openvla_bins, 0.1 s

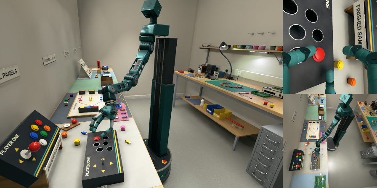R -243 201 795, -46 80 -37, -88 -47 9, 59, tips 0 -39 153, 32 18 153, -32 19 153. Base. Camera 553, 4 -94 -33

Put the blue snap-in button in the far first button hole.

122 120 142 127 133 131 121 128 130 128 128 128 128 128 128 128 128 128 128
